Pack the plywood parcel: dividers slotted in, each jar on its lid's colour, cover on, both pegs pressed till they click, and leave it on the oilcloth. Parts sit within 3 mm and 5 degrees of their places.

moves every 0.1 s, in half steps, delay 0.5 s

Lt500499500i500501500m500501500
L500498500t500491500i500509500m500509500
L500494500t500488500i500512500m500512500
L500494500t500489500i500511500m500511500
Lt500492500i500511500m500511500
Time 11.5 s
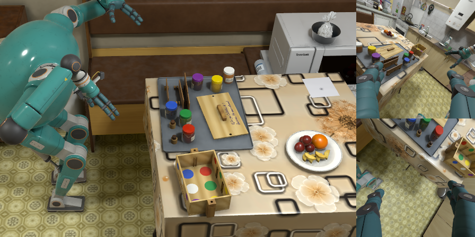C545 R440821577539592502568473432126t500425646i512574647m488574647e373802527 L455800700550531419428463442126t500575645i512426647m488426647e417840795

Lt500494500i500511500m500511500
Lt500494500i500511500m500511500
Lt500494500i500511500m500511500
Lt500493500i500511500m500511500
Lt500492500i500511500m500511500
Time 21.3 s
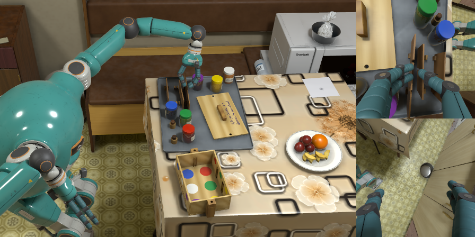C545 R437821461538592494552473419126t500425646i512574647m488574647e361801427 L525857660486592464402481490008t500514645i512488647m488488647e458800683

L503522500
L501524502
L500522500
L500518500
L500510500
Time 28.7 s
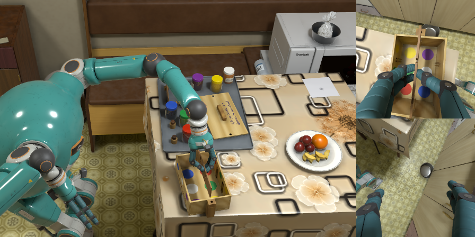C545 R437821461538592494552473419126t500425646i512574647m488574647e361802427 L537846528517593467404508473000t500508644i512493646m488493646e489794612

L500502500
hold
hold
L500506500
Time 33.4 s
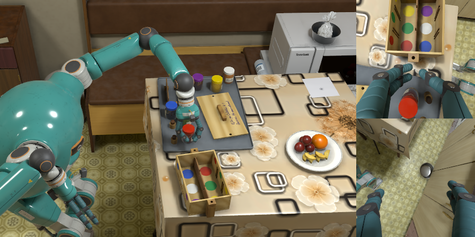C545 R437821461538592494552473419126t500425646i512574647m488574647e361801427 L525849575515593467403509479013t500515646i512486646m488486647e477792661

L473500601500504503500
L473500601500504503500
L471500602501504502500
L471500602500504500500
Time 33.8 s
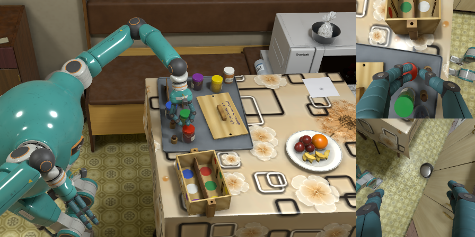C545 R437821461538592494552473419126t500425646i512574647m488574647e361801427 L517849600514593467402508483013t500515646i512486646m488486647e462794678

L473500601500504500500
L473504601501506502500
L473508595501506502500
L480520572
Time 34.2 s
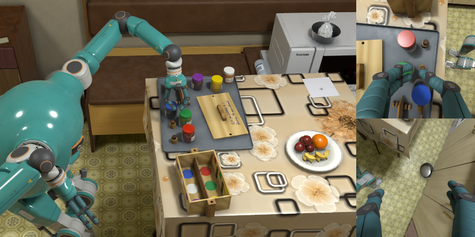C545 R437821461538592494552473419126t500425646i512574647m488574647e361801427 L511849623512593467401507485013t500515646i512486646m488486647e446794689

L486532544501502502500e478508507
L495534519
L499528506
L500516500
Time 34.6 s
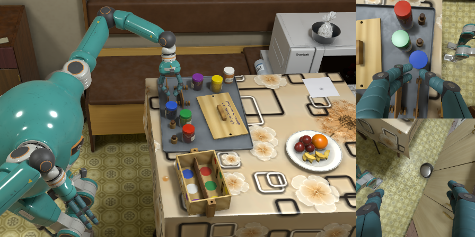C545 R437821461538592494552473419126t500425646i512574647m488574647e361801427 L506850643511593466401507489013t500515646i512486646m488486647e430793695

hold
hold
L500500500
L500502500
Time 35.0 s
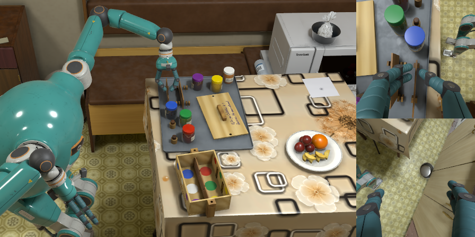C545 R437821461538592494552473419126t500425646i512574647m488574647e361801427 L503856651509594466401506490013t500515646i512486646m488486647e427794696

L500510500
L500520500
L500524500
L499522498
L499520498
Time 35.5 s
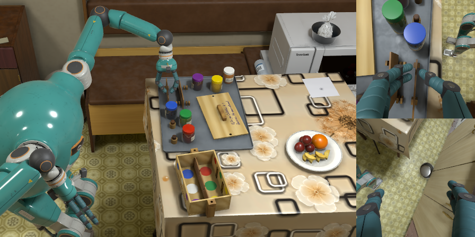C545 R437821461538592493552473419126t500425646i512574647m488574647e361801427 L503857651509594467401507490013t500515646i512486646m488486647e428794696

L500518500
L501510502
hold
L500500500
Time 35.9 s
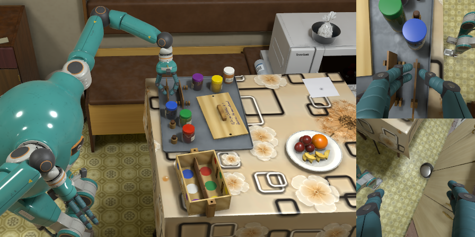C545 R437821461538592493552473419126t500425646i512574647m488574647e361801427 L503862651509594467401506490013t500515646i512486646m488486647e428795696

Lt500496500i500504500m500504500
Lt500495500m500505500
Lt500495500i500504500m500505500
Lt500495500i500505500m500505500
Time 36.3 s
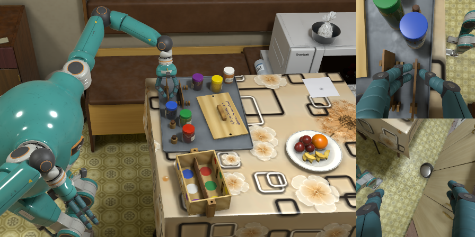C545 R437821461538592493552473419126t500425646i512574647m488574647e361801427 L503865651509594467401507490012t500515646i512486646m488486647e429795696

Lt500495500m500505500
Lt500499500i500505500m500503500
Lt500491495i500506497m500507496
Lt500481489i500513493m500514492
L500498500t500474484i500518490m500519490
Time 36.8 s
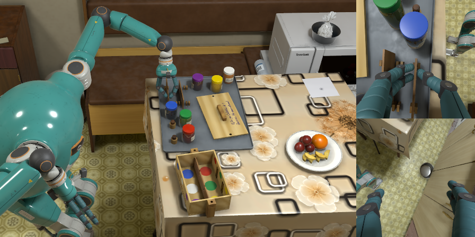C545 R437821461538592493552473419126t500425646i512574647m488574647e361801427 L503865651509594467401507490003t500510646i512490647m488491647e429795696

L500486500
L500472500t500476486i500518491
L500468500
L500476500
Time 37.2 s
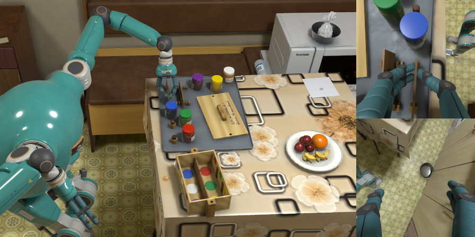C545 R437821461538592493552473419126t500425646i512574647m488574647e361801427 L503865651509594467401507490000t500508645i512492646m488492646e429795696

L500488500
L500496500
hold
hold
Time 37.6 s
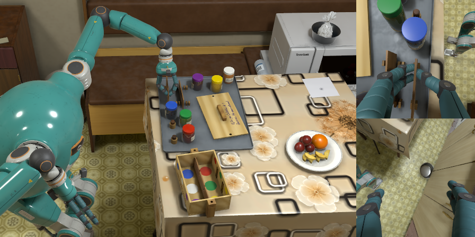C545 R437821461538592493552473419126t500425646i512574647m488574647e361801427 L503859651510594467401507490000t500507645i512492646m488492646e428794696

L502476499
L500448497
L504426489500494500500
L508416478500486500500
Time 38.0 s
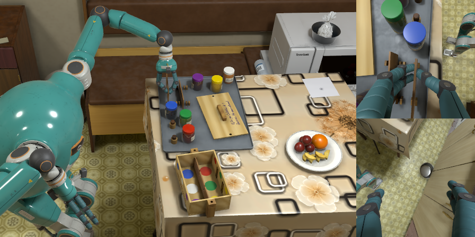C545 R437821461538592493552473419126t500425646i512574647m488574647e361801427 L503858651509594467401507490000t500507645i512492646m488492646e428794696

L513424464500474500500
L517440454500466500500
L521458443500462500500
L525470429500460500500
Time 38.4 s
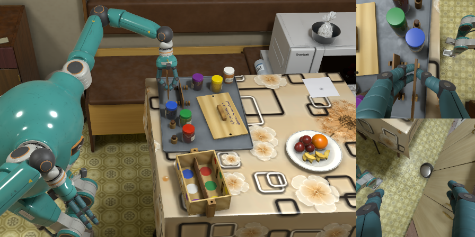C545 R437821461538592493552473419126t500425646i512574647m488574647e361801427 L504848650510594467401507488000t500507645i512492646m488492646e427794696

L531484417500460500500
L535494409500462500500
L535498403500462500500e580490459
L537500402500460497500e581486451
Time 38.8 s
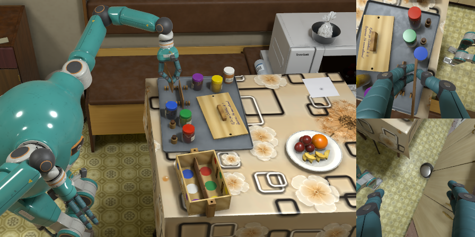C545 R437821461538592493552473419126t500425646i512574647m488574647e361801427 L507834640518594470406507465000t500507645i512492646m488492646e433793694

L537498402500460497500e584484439
L537500402500460500500e584482429
L537500402500460500500
L537500402500460500500t500477486i500519490m500519490
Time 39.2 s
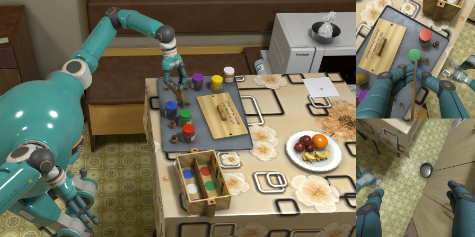C545 R437821461538592493552473419126t500425646i512574647m488574647e361801427 L515832621526594476420507440000t500507645i512492646m488492646e448791687

L537500402500460500500
L537500402499460498500
L537500402499462498500
L537500402500462500500e544488381
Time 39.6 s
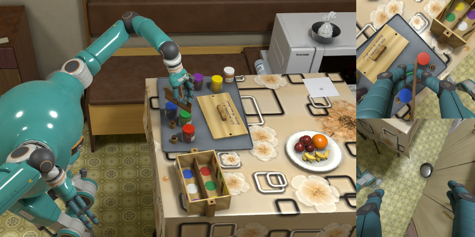C545 R437821461538592493552473419126t500425646i512574647m488574647e361801427 L524832596532594487445507417000t500507645i512492646m488492646e467787671

L537500402502460499500e533488374
L537500402502462499500e524494369
L537500405500462500500
L535502409499462498500
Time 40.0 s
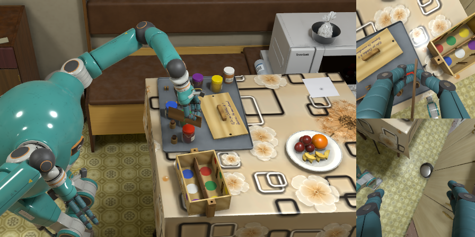C545 R437821461538592493552473419126t500425646i512574647m488574647e361801427 L532832574535594497472507404000t500507645i512492646m488493646e481785648

L532506418500464497500
L528514432502470499500
L516522459500478500500
L506530485499486498500
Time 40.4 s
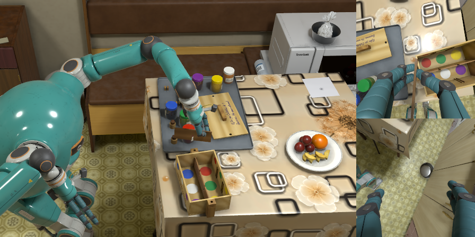C545 R437821461538592493552473419126t500425646i512574647m488574647e361801427 L539832556534594507498508400000t500507645i512492646m488493646e487784619

L503528500
L501520502499498498500
hold
L500502500
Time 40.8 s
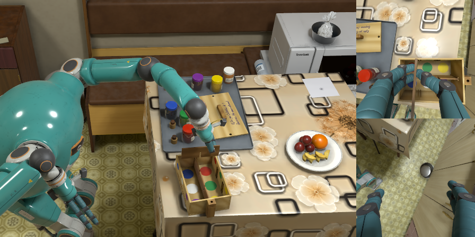C545 R437821461538592493552473419126t500425646i512574647m488574647e361801427 L544835541531594515520508402000t500507645i512492646m488493646e484789594

hold
hold
L500516500501500502500
L502528499
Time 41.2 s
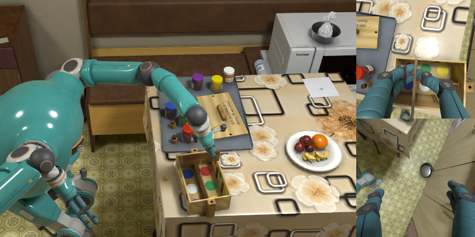C545 R437821461538592494552473419126t500425646i512574647m488574647e361801427 L545839541532594515524507403000t500507645i512492646m488493646e485791595

L502526499
L501514502
L501506502
L500502500
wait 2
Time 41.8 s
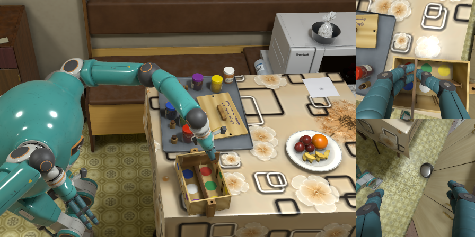C545 R437821461538592494552473419126t500425646i512574647m488574647e361801427 L545844541531594516524508403000t500507645i512492646m488493646e485793594

L500502500
L500506500498500501500
L499514498
L498520501
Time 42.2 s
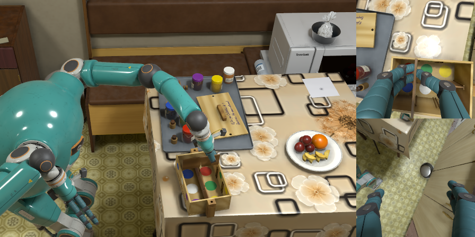C545 R437821461538592494552473419126t500425646i512574647m488574647e361801427 L545845541531594515524508403000t500507645i512492646m488493646e486793595

L498520501
L500514500
L500508497
hold
L500500500
